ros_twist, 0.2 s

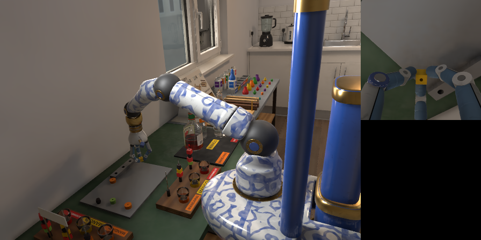R 642 -124 63, 1 -1 -100, 93 37 1, 17, tips 0 -16 146, 16 9 146, -14 8 147. Base. Camera -103 709 707, 48 -79 -39, -87 -48 -9

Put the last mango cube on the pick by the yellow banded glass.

twist: {linear: {x: -0.186, y: 0.037, z: 0.096}, angular: {x: 0.00, y: 0.01, z: 0.58}}
gripper: {position: 0.002}
thumb: {thumb_x: 0.000, thumb_y: 0.000, thumb_z: 0.000}
index: {index_x: 0.000, index_y: 0.000, index_z: 0.000}
middle: {middle_x: 0.000, middle_y: 0.000, middle_z: 0.000}
cmd_vel: {linear: {x: 0.000, y: 0.000}, angular: {z: 0.00}}
